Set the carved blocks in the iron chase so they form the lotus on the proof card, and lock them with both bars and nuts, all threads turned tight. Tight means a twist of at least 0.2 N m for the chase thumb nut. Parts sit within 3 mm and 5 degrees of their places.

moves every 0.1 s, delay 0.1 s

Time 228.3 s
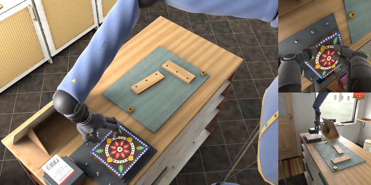C552 R469775408535593510590464523053t500462676i515537678m485537678e507635462

R507498508499541500500e520520554
R508501508499540499500e524527557
R506497508499538500500
R506498506499529500500
R504497503499518500500
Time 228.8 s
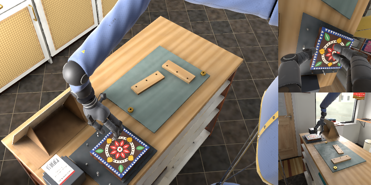C552 R472774412533593485584464460053t500462676i515537678m485537678e519644491

R502499499500510500500
R501499499500505500500
hold
hold
hold
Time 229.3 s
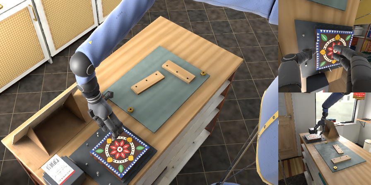C552 R473774414528593477571463440053t500462676i515537678m485537678e523647499

hold
R500506499
R500514498
R501517497
R502514497
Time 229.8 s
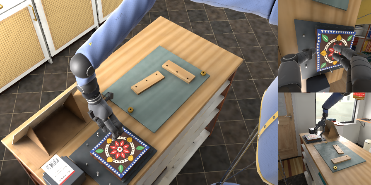C552 R473777414528593476571463440053t500462676i515537678m485537678e523649499

R504508496
R505502496
R504499497
hold
R501499498
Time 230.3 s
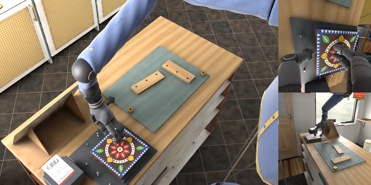C552 R474781413528593477571463440053t500462676i515537678m485537678e523652498

hold
R501498498t500495500i500505500m500504500
R499492500501500501500t500485500i500513500m500513500
R498486501503500504500t500474499i500521500m500520500
R499484500508500510500t500474500i500525500m500525500
R502486498513500514500t500477500i500527500m500527500
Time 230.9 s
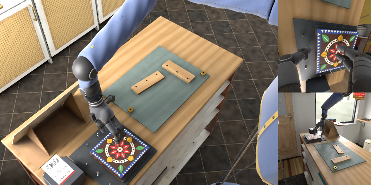C552 R474779413526594478572466440079t500447677i515549678m485548678e523650499

R506486500514500516500t500477500i500526500m500527500
R510488506513500515500t500483500
R518492519508500509500i500511499m500511499
R527497531503500503500t500496500
R534499541t500498500i500503500
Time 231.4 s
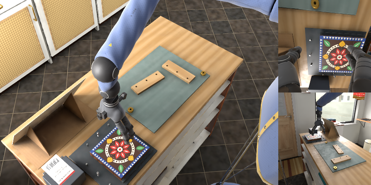C552 R479773419502600499577498436147t500414677i515583678m485584678e525641503

R538499545500500500500t500499500e532492542
R539499545
R538499544
R539500545e541497541
R538499545
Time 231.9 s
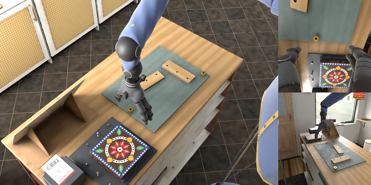C552 R499773444501600499577499436150t500413677i515586678m485585678e543638525

R538498545
R539499545501501499500
R539499546
R538499545
R538499545
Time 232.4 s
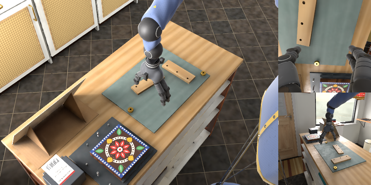C552 R519773469501600499576499435150t500413677i515586678m485585678e569636546

R538499545
R539499545
R539499545
R538499544
R537499544
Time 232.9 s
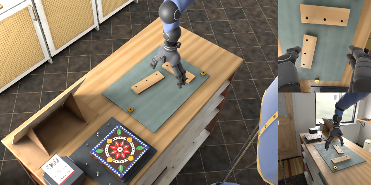C552 R540773494501600499576498435150t500413677i515586678m485585678e602637561

R534500541500501500500e560499511
R529501534e551501507
R519506522
R510511511
R503509503
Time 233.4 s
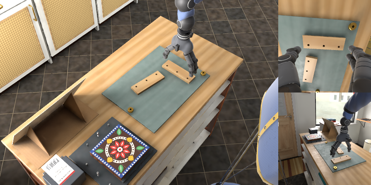C552 R554775511501600498576498435150t500413677i515586678m485585678e631638567

R502505500
R501500499501500500500
hold
hold
R501499499t500498499i500502499m500503499
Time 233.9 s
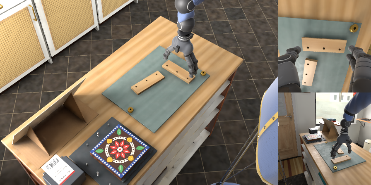C552 R555778513501600499576498435150t500413677i515586678m485585678e631639567

Rt500490496i500510496m500511496
Rt500479488i500522489m500522489
Rt500473483i500528485m500528485
Rt500478484i500523486m500523486
hold
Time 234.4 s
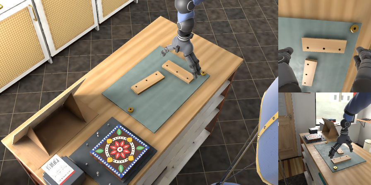C552 R555778513501600499576498435152t500393666i515605669m485605669e631639567

hold
hold
hold
R500505498t500509508i500491505m500491505
R500512498t500512511i500487508m500487508
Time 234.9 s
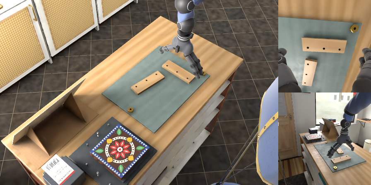C552 R555778513501600499576499435152t500381656i515618661m485618660e631639567

R500516498t500512510i500488508m500488508e498512500
R501515499t500508505i500494503m500494503e503515500
R501513499t500503502i500497502m500498502e503514500
R501510499t500508504i500494503m500495503
R501511498t500516508i500488506m500488506
